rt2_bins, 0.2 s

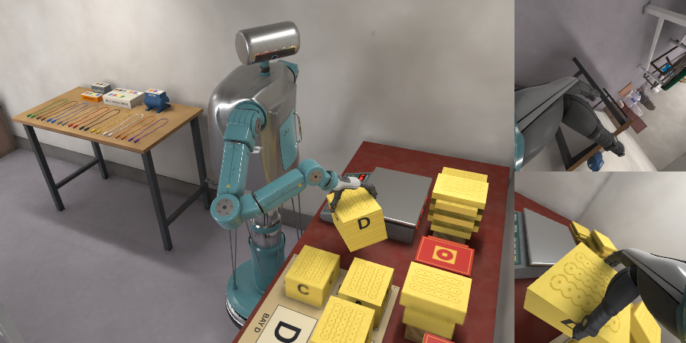R 414 -254 1053, 21 13 -97, 83 50 25, 96, tips 15 -25 116, 22 116 118, 4 116 119. L -379 235 740, -92 2 39, 39 1 92, 96, tips 15 12 123, 21 -106 124, 4 -106 125. Base. Camera 548 -1414 1933, -31 78 -54, 94 33 -7

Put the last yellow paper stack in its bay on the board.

0 128 128 128 128 128 128 0 128 128 128 128 128 128 128 128 128 128 128 128 128 128 128 0 128 128 128 128 128 128 128 128 128 113 97 110
